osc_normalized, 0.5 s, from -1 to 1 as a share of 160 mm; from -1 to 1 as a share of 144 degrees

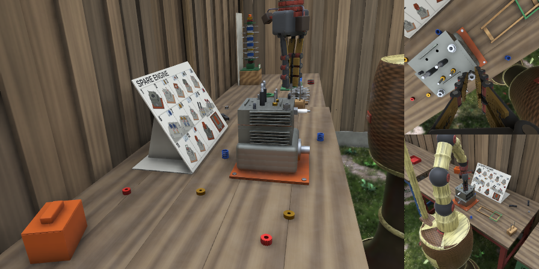R 447 212 230, 0 -1 -100, -56 -83 1, 15. Base. Camera 404 1088 381, 31 -89 -33, -95 -31 -7

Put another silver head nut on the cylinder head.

[-0.005, 0.009, -0.034, 0.000, 0.001, 0.003, 0.87, 0.000, 0.000, 0.000]
